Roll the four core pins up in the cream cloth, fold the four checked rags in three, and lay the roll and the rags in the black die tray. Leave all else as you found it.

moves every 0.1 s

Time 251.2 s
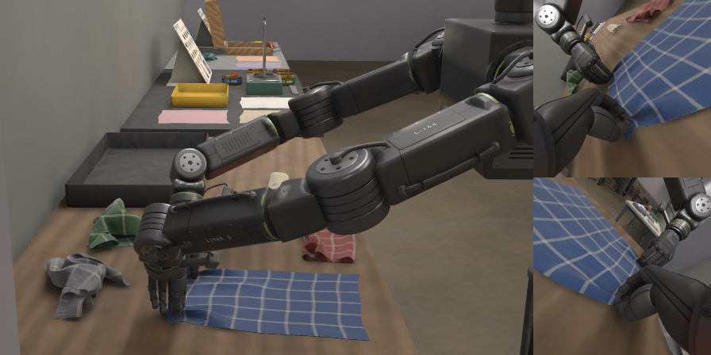C516 R465637577499600496504496400000t515536601i518548604m504548604r490547602l477549592e525570630 L463637534500600500503500400000t515461601i518450605m504451605r490455602l477453592e527569488

Rt500511496i499491497m500498499l500498500
Rm500497499r500498500
hold
Ri499490497l500499500
Rt501512495
R501504500
R502501500501502500500i500490496m500497499r500499500l500499500 L502500500500502501500
R503498499502504501500 L504496499499504501500
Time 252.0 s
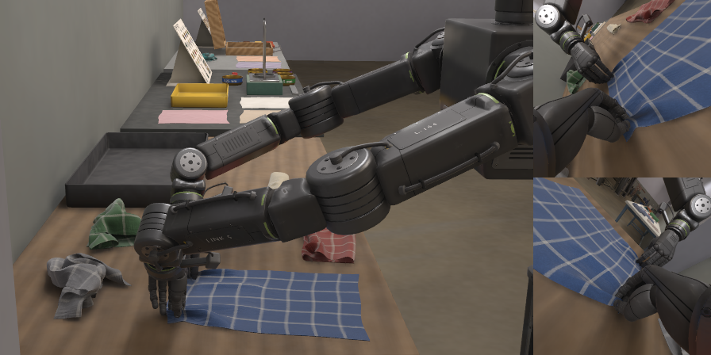C516 R465637577500600496504496400000t514536602i517548605m503547604r490544602l477546592e525570631 L463637534499600500503500400000t515461601i518450605m504451605r490455602l477453592e527569488

R505494499503506501500 L506492499499506502500
R507489499503507502500t501512495 L508487499499507502500
R511484499502507503500i499489496 L511483499500506503500m500505498l500501500
R513480499501505504500t501512495 L513480499500504504500
R516477499501503504500m500497499r500499500l500499500 L517478499500502504500
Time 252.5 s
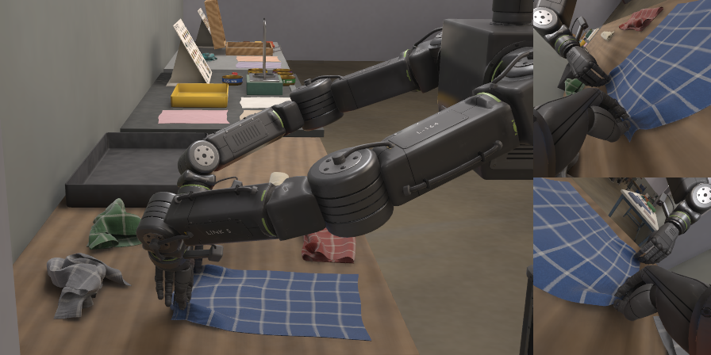C516 R468633576496600500495500400000t514537602i518548605m503546603r490543602l477545592e527567639 L465632534496600500495499400000t515461601i518450605m503453604r490455602l477454592e528567481

R519475499500501504500 L520475498500501505500r500501500
R522473499500500504500t501513494 L524473498501500505500i499512496
R526472499500500505500l500499500e508483525 L527471498501500505500
R529471499500500505500i499488496e509479526 L529471498501500504500
R530470499500500504500e509480523 L530471498501501503500t500489495m500503499e512483471
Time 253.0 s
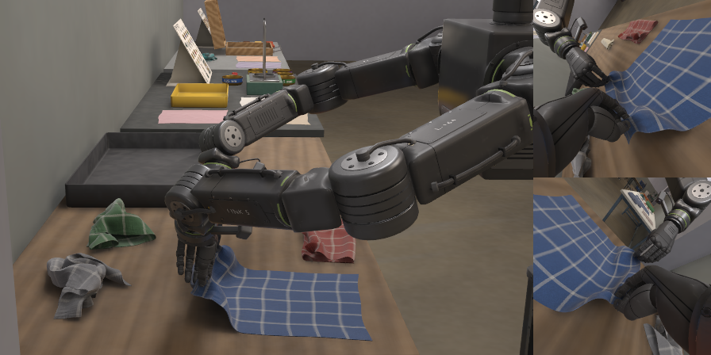C516 R476622576489599501494500400000t514537602i518548605m503545604r490542602l477544592e530559651 L474621533488599500494499400000t515461601i519450605m503453604r490456602l477454592e533562466

R531470499m501497499r500499500 L530471498
R531470499 L530471498500500499500t500488495l500501500
R531470498500500498500 L531471498500500498500m501503499r500501500
R532470498500500497500t501514494m500496499l500499500 L532471498500500497500
R533473498500500497500 L533474498500500497500i498513495m501504498
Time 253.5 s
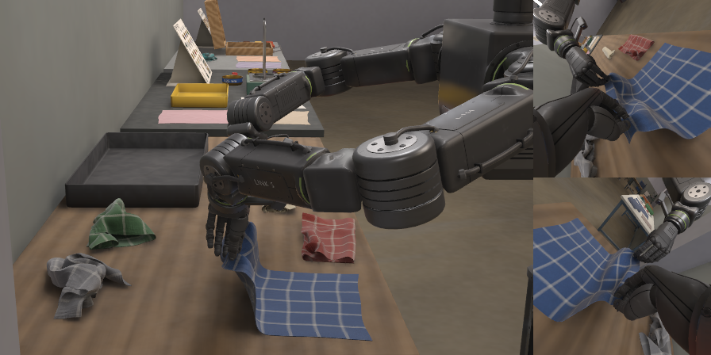C516 R489609575488599501493500400000t514537602i519547606m504545604r490542602l477543592e534553659 L487609532488599500494500400000t515460602i519450606m504454604r490457602l477455592e538555455

R534477498500500497500i498488495 L533477498500500497500t500488494
R535484498500500496500r500499500 L534484498500500496500
R535489498500500495500 L534490498500500495500
R535494498500500493500 L534495498500500493500
R534497498499500492500 L534497498499500492500e509497491
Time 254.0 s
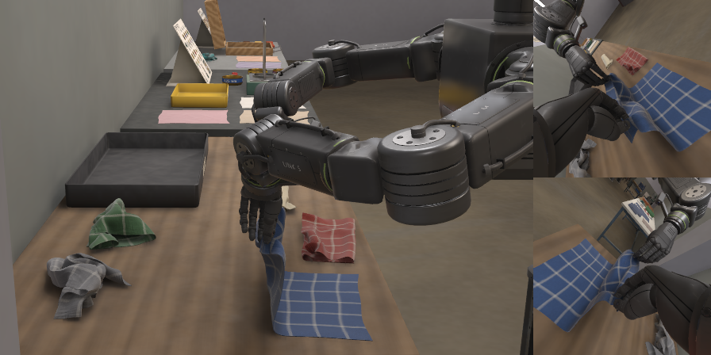C516 R503602574494600501493500400000t514537602i519547606m503545604r490541602l477543592e538550663 L501602531493600500494500400000t515460602i518449606m504454604r490457602l477455592e544552449

R534498498499500491500 L534498498499500491500e508496492
R533499498499499491500 L533499499499500491500e507496493
R533499499500499492500 L532499498500500492500
R531499499500500492500 L531499498500500492500
R530499498500500493500e503498504 L529499498500500493500
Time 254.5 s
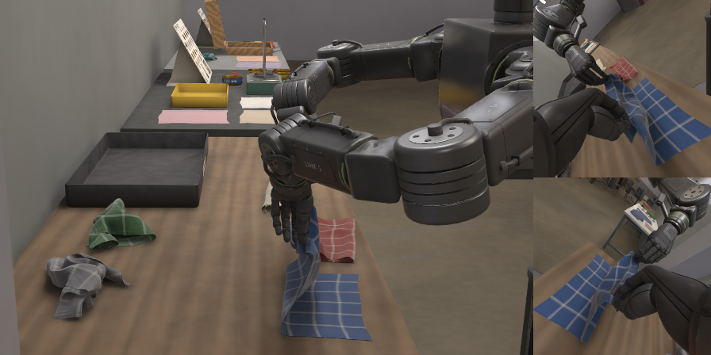C516 R517602574505600500494500400000t514537602i519547606m503545604r490541602l477543592e540550666 L515602530505600499494500400000t515460602i518449606m504454604r490457602l477455592e548551445

R528500498499500493500 L527500499500500493500
R525500498499500494500 L525500499500500494500
R522500499500500495500 L522500499500501495500
R515499499 L515500499
R509499500500500498500 L508500500500500498500
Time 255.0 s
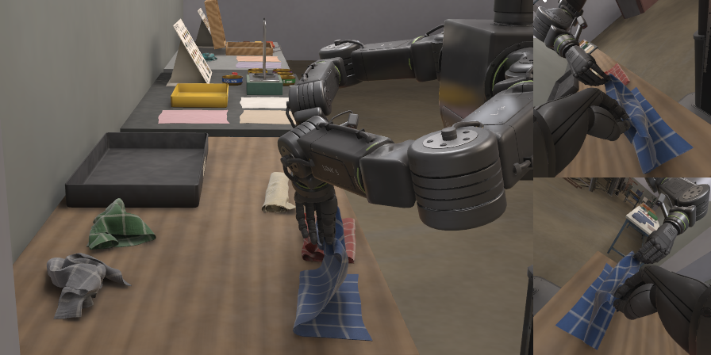C516 R527602573513599499493500400000t514537602i519547606m503545604r490541602l477543592e542550667 L525602530513599499494500400000t515460602i518449606m504454604r490457602l477455592e551552443

hold
hold
R501500500 L501499500
hold
hold
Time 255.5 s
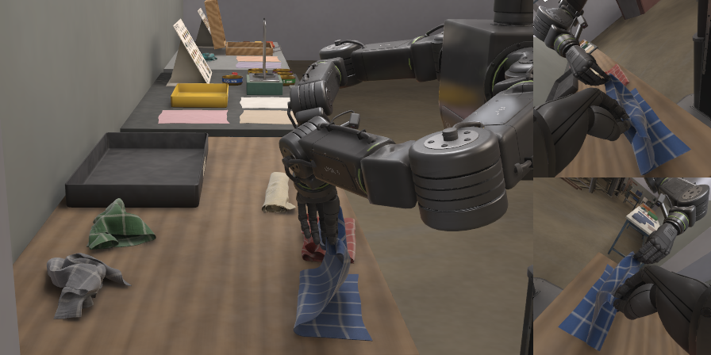C516 R528602573514599499493500400000t514537602i519547606m503545604r490541602l477543592e542550667 L525602530514599499494500400000t515460602i518449606m504454604r490457602l477455592e551552443

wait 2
R504501500500500499500 L504501500499500499500
R507503500500500497500 L507503500499500497500
R509505500500500495500 L511505500500500495500
R510507500500500494500 L512506499500500494500
R511509500499500494500 L513508499500500494500
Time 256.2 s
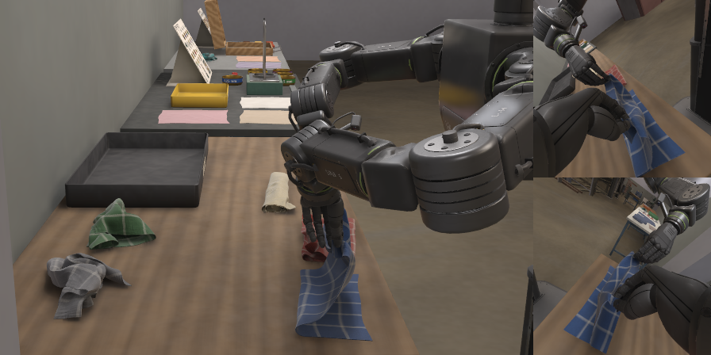C516 R530603573518598499493500400000t514537602i519547606m503545604r490541602l477543592e542551667 L527603530517598499494500400000t515460602i518449606m504454604r490457602l477455592e551552443

R512511500499500494500 L514510499499501493500
R513513500499500493500 L514512499499501493500
R513514499500500492500 L514513499499500492500
R514517499500499493500 L514516499500500493500
R514520499500500494500 L515519499500500493500e501506501
